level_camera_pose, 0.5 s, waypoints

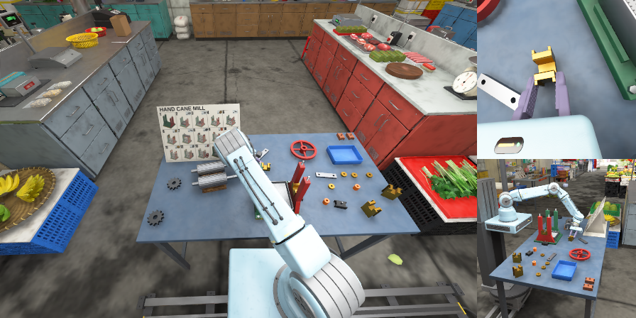R 117 752 588, 80 58 -12, -14 0 -99, 29. Base. Head 0 49. Camera 779, 0 76 65, 100 0 0
R529688397580558488486500401029 B500500500 E500500

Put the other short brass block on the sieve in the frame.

R528644394565566462448502414019
